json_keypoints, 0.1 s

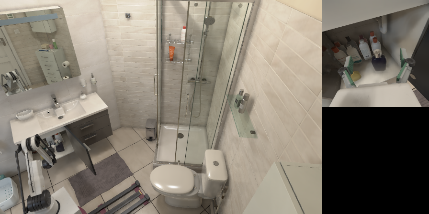R 745 -346 628, 87 -42 -26, -44 -90 0, 124. Base. Camera -1144 -116 2299, 54 -58 -62, -73 -69 1
{"arm": {"points": [640.6, -295.4, 658.5, 776.4, -281.1, 627.9, 713.7, -410.8, 627.8]}, "base": [0.0, 0.0, 0.000]}

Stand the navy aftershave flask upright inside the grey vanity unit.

{"done": true}
